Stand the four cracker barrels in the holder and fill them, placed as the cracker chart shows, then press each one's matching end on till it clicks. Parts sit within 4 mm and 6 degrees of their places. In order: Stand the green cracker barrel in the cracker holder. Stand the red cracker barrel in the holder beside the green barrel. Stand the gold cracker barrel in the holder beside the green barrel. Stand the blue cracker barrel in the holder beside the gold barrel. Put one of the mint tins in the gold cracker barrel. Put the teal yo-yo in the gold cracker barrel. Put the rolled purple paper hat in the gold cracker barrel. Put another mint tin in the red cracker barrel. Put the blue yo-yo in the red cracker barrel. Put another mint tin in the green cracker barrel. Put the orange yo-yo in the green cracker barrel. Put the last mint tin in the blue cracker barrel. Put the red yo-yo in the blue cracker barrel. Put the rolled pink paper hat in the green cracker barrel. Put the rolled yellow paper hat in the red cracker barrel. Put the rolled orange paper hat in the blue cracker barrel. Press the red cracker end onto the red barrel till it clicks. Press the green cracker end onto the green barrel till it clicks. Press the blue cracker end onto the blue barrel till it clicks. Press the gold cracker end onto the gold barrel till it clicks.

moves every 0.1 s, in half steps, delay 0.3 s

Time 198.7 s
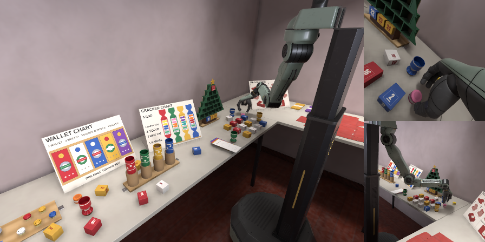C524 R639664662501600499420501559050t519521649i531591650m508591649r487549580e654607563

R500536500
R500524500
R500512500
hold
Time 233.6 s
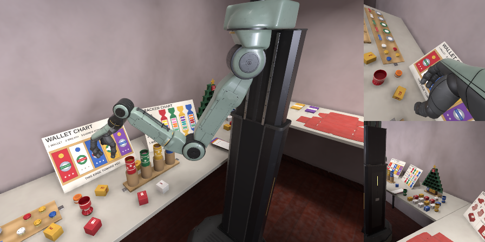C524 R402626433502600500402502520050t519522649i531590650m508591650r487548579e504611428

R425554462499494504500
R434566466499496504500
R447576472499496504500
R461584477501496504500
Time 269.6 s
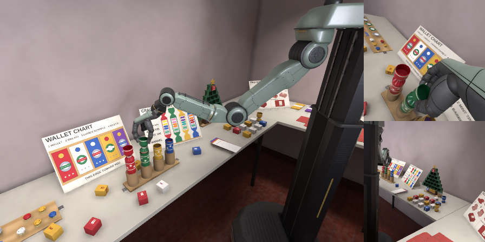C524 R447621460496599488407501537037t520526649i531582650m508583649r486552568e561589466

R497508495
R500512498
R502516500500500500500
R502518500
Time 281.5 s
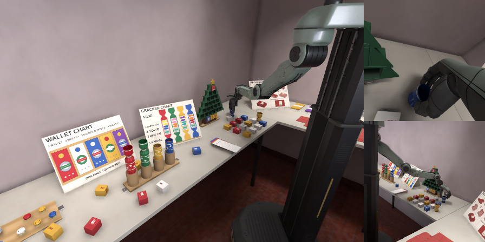C524 R613662664500600500503500600044t520523649i531586650m508587650r487549579e628587550

Rt501516497i499492498m500495498r500500498
Rt502526494i499488497m500491497r500500496
Rt503528493i498486496m499488496
R500486498t503527493i498485496m499487496r500500497
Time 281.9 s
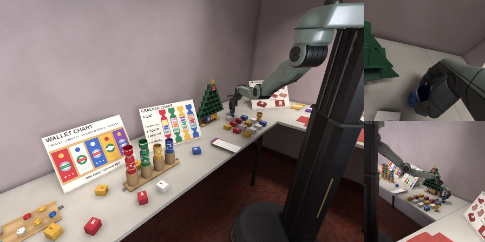C524 R613662664500600500503500600041t519523648i531583650m508585649r487549579e628587550

R500460498r500500497
R496438493i499485496r500500497
R491426484502500500500r500501497
R487426474502498500500r500501497
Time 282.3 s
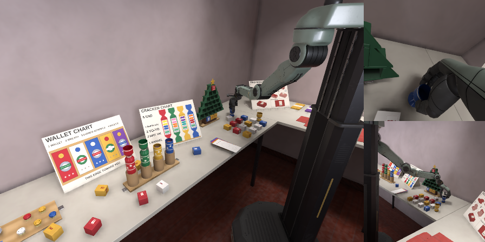C524 R613660663499600500503500600037t519526648i530582650m508584649r487549575e628589548

R480436461500498502500
R473446448501498504500r500501497
R466458433503496504500
R457466419503494504500
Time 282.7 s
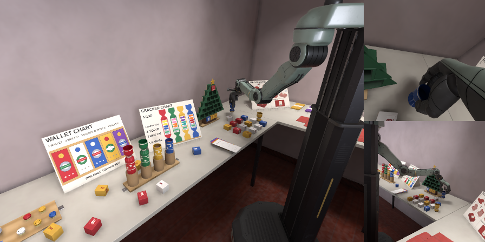C524 R611644659499600502502498600037t519526648i531582650m508583649r487550571e627596542

R449474408501492504500t503527493r500501499
R445474409502490502500
R444470415502488502500
R443462418503486504500
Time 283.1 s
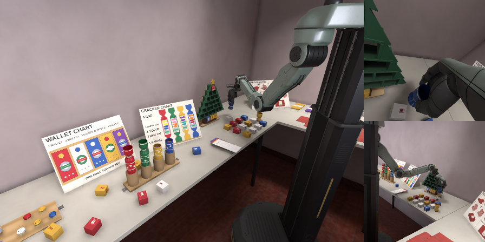C524 R602636644496600505499495600037t519526648i531582650m508583649r486551568e626606528

R441458420503482504500
R439458420503480504500
R437462421503480504500
R439466420503480504500
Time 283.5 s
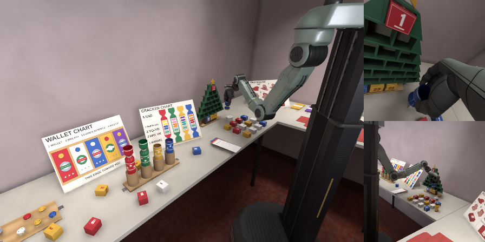C524 R590628625494599509489491599037t519526648i531582650m508583649r486551568e623613516

R439470418503480505500
R437470417503480505500
R437472417501478506500
R438474416501478506500
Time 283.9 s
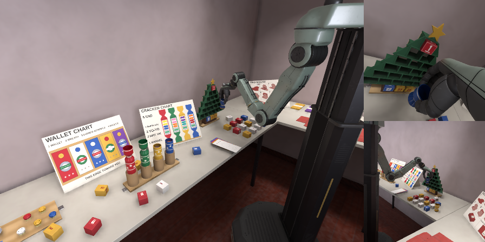C524 R576620608490599512475486596037t519526648i531582650m508583649r486551568e622616507

R438476416501478506500
R437478417501476506500
R435478419501476506500
R433478420501476506500
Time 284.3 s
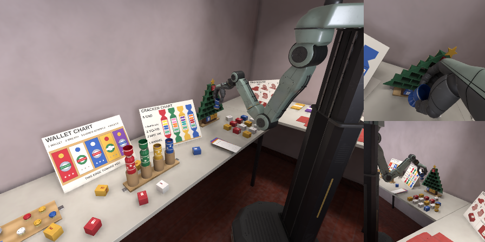C524 R562614590485598513461482590037t519526648i531582650m508583649r486551568e620619500

R433480418501476504500
R433482418499476504500
R431484420497474505500
R431484422497474505500
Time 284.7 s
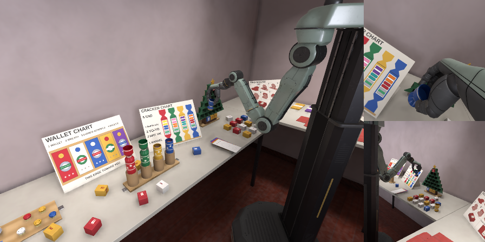C524 R547609572479597511446479582037t519526648i531582650m508583649r486551568e618620495

R431486422496474503500
R431490420496472501500
R431496420494472499500t504527493i497485496
R431498420491474498500
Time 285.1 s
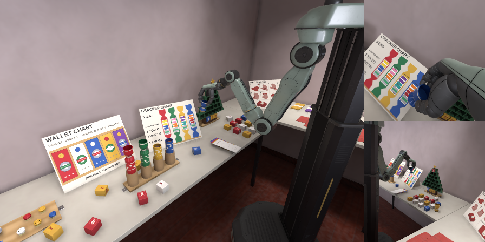C524 R532605554475597506433478571037t519526648i531582650m508583649r486551568e613619493

R431502420491474498500
R431502418493474497500
R433500418493476495500
R433492418493480493500
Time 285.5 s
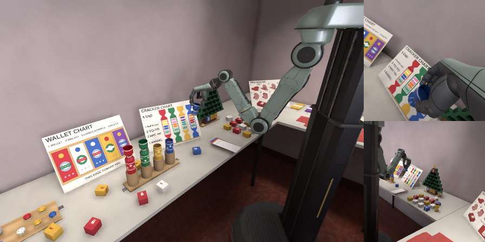C524 R516604536477597497419482556037t519526648i530582650m508583649r486551568e606617492

R433486418493484493500
R431482420495486493500
R431486420496486493500
R433492418498488492500
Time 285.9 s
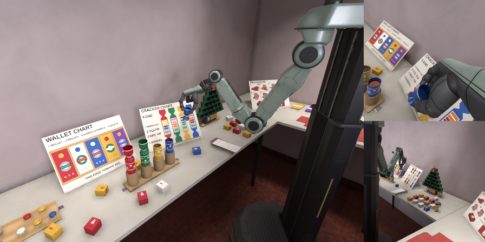C524 R501604518483598489410489543037t520526648i530582650m508583649r486551568e594612490

R435510421498490492500
R441532428498490492500
R457552447501492494500
R473562469500494498500
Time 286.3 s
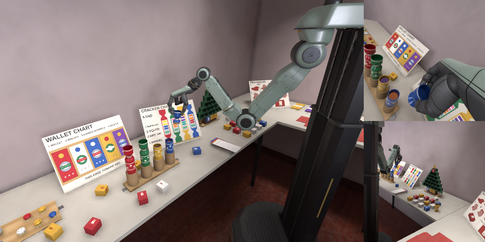C524 R486602500490598486406496534037t520526648i530582650m508583649r486551568e581606486

R487560484
R497548495500500500500
R500530500
R500514502
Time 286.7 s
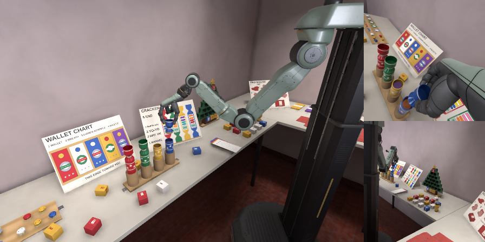C524 R478613489496599485404501529037t520526648i530582650m508583649r486551568e581606482

R500504502500500502500
hold
hold
R502496500
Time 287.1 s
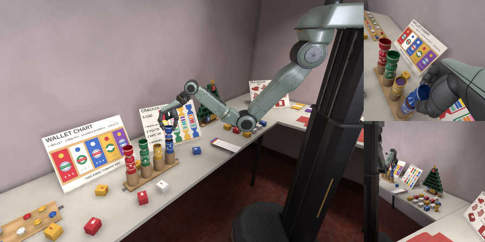C524 R477619489496599485404501529037t520526648i530582650m508583649r486551568e583607481

R504494497500500502500
R504500497501500504500
R502508500
R502512500t502528493i499485496
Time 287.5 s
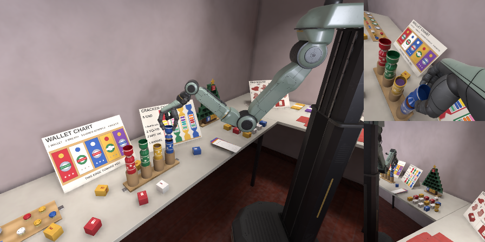C524 R478618489495599485404500529037t520526648i530582650m508583649r486551568e583608481

R500510502
R500506502502500500500
R500502500506500499500
R499500494509500496500
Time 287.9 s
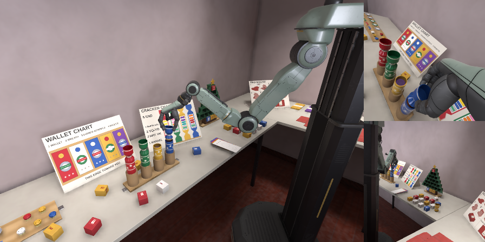C524 R478620489494599485404498529037t520526648i530582650m508583649r486551568e585609481

R496500489515500495500
R495504487517500495500
R497506486515500495500
R498508490510500498500
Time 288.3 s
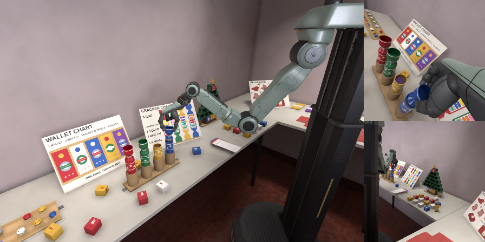C524 R478620489496600491404499529037t519526648i531582650m508583649r486551568e583608479

R499510496
R500514500
R500518502
R500520500
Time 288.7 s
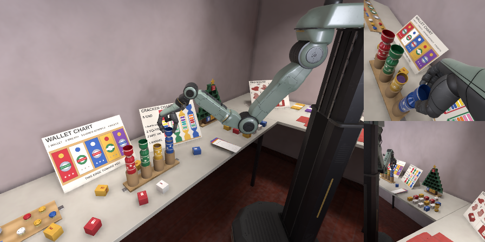C524 R477622487499600500404499529037t519526648i531582650m508583649r486551568e583608476

R502524500
R502526500
hold
R500516500
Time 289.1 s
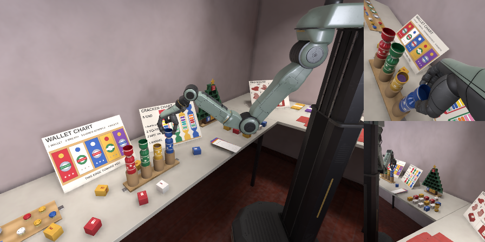C524 R477624487498600500404498529037t519526648i531582650m508583649r486551568e584609476

R500504502
R500494502
R500484500
R500482500
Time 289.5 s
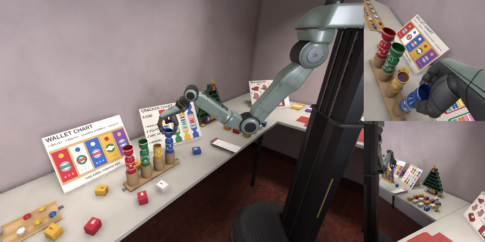C524 R477624487498600500404498529037t519526648i531582650m508583649r486551568e584608476

hold
hold
R500498500
hold
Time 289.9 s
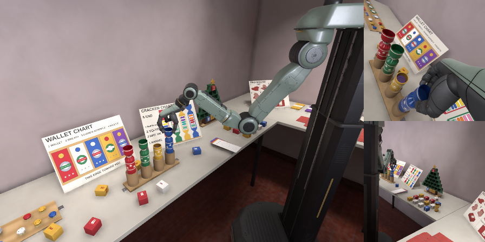C524 R477621487499600500404499529037t519526648i531582650m508583649r486551568e583608476

hold
R500500500
R500508500
R500514500
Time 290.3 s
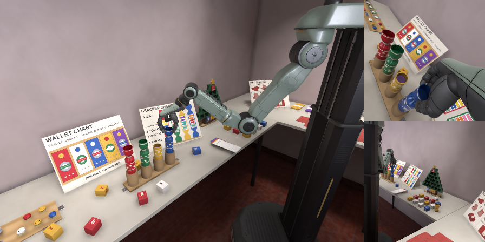C524 R477621487499600500404499529037t519526648i531582650m508583649r486551568e583608476

R500512500
hold
hold
hold
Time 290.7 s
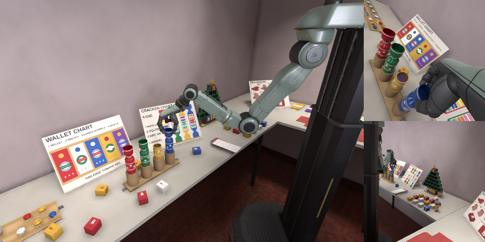C524 R477623487499600500404499529037t519526648i531582650m508583649r486551568e583608476

Rt501514497i499493498m500494498
Rt500501500i500499500m500499500
Rt500499500i500501500m500501500
hold
Rt500500499i500501500m500501500
Ri500501500m500501500
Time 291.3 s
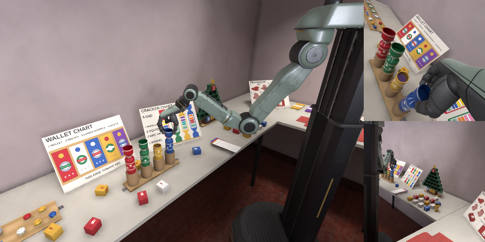C524 R477623487499600500404499529041t519523649i531583650m508584650r486551568e583608476

Rt500496500i500505500m500505500r500500501
Rt501492501i500510500m500508500r500498505
Ri500510500m500509500r500499506
Rt500497500r500499506
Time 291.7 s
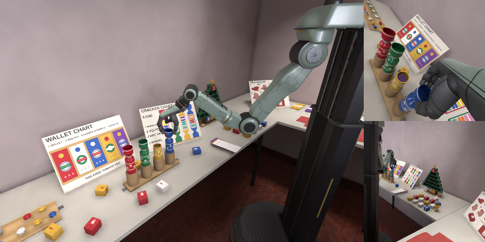C524 R477623487499600500404499529045t519522648i531585650m508587650r486551568e583608476

Rr500499506
Rr500499505
Rr500499504
hold
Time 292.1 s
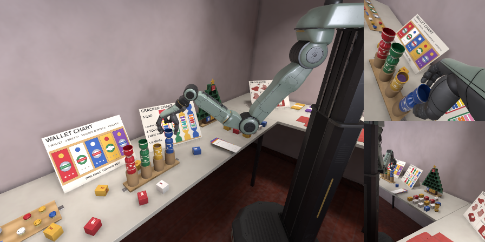C524 R477623487499600500404499529060t519516648i531595650m508596650r487549576e583608476

hold
R500498500
R500486500
R500466500
R507454505500502500500
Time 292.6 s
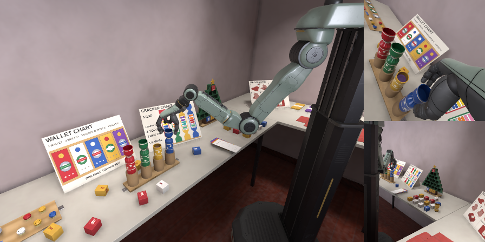C524 R477623487499600500404499529060t519516648i531595650m508596650r487548580e583608476

R519456515500504500500
R539464533500508498500
R563472553500512498500
R578480564500516500500
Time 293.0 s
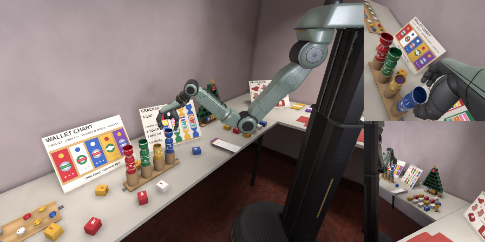C524 R479615488498600500405498530060t519516648i531595650m508596650r487548580e581607477

R585488569500516498500
R585492571500516498500
R583494569500518498500
R583496569500518498500
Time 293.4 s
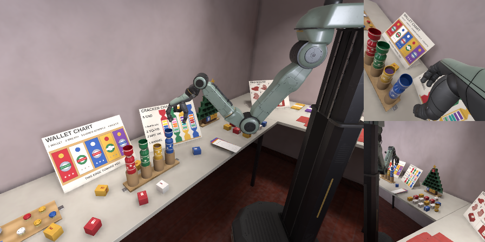C524 R495610501498600500408498540060t519516648i531595650m508596650r487548580e589611481

R585498569501518496500
R585498569501516496500
R583500571500516498500
R585502571500518498500
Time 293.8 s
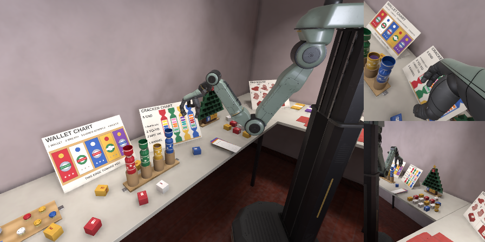C524 R514609516498600500414498552060t519516648i531595650m508596650r487548580e598615485

R585500571502518498500
R583500569502518498500
R583502569500518498500
R585502569500518498500
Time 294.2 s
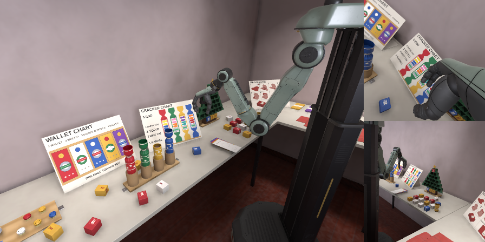C524 R533608531498600500422498562060t519516648i531595650m508596650r487548580e608618489

R585502569500516498500
R585504569502516498500
R585504571502518498500
R583504569502518498500
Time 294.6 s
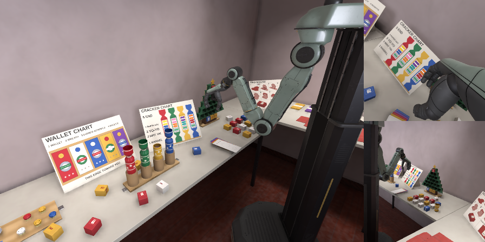C524 R552609545498600499430499572060t519516648i531595650m508596650r487548580e616620492

R583504569500518498500
R583506569500518498500
R585506569502518498500
R583506569502516498500
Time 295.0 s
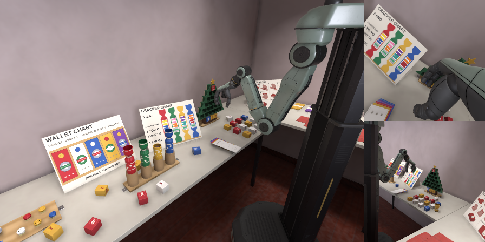C524 R571609560498600500440499580060t519516648i531595650m508596650r487548580e622620495

R583508569502516498500
R583510569502518498500
R583510569502518498500
R583510567502518498500
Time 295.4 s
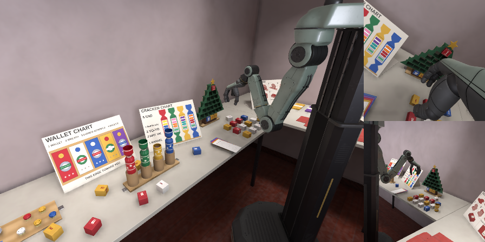C524 R589611575499600500451500587060t519516648i531595650m508596650r487548580e628620500

R583512567502518498500
R583514569502516500500
R583516569502516500500
R583518567502518498500
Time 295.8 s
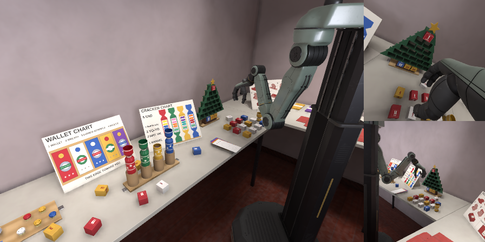C524 R608613590499600499463500593060t519516648i531595650m508596650r487548580e633618505

R581518569502518498500
R581522568502516498500
R581526568502516498500
R580530566502518500500
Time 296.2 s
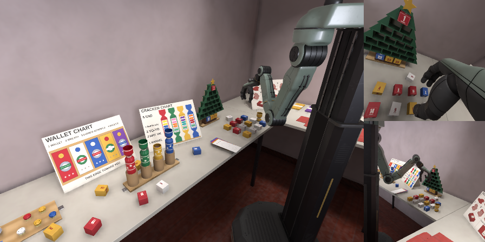C524 R627617605499600499475500597060t519516648i531595650m508596650r487548580e638616512

R578532566502518500500
R576538564502516498500
R576546562502516498500
R571554559504514497500
